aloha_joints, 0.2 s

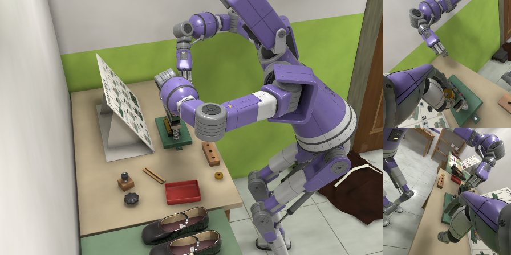R joints 103 72 -67 113 116 -74 -53, 420 -220 142, 0 0 -100, 0 100 0, 49, tips 15 15 124, 24 79 126, 7 79 126, -10 40 66. L joints 127 42 -93 107 111 -56 -29, 463 26 159, 0 1 -100, -2 100 1, 22, tips 16 -28 124, 24 -64 125, 6 -66 126, -10 -42 56. Torso joints 366. Base. Camera 335 1490 1155, 4 -80 -59, -100 -2 -3
[2.224, 0.729, -1.631, 1.870, 1.945, -0.981, -0.503, 0.23, 0.016, -0.028, 0.124, 0.024, -0.064, 0.125, 0.006, -0.066, 0.126, -0.010, -0.042, 0.056, 1.796, 1.262, -1.171, 1.966, 2.027, -1.296, -0.932, 0.51, 0.015, 0.015, 0.124, 0.024, 0.079, 0.126, 0.007, 0.079, 0.126, -0.010, 0.040, 0.066, 0.366, 0.000, 0.000, 0.000]

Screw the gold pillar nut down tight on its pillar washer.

[2.131, 0.596, -1.514, 1.626, 2.143, -1.296, -1.063, 0.08, 0.015, -0.044, 0.119, 0.023, -0.060, 0.123, 0.006, -0.057, 0.123, -0.010, -0.042, 0.057, 1.797, 1.261, -1.171, 1.963, 2.028, -1.297, -0.933, 0.51, 0.015, 0.015, 0.124, 0.024, 0.079, 0.126, 0.007, 0.080, 0.126, -0.010, 0.040, 0.065, 0.366, 0.000, 0.000, 0.000]
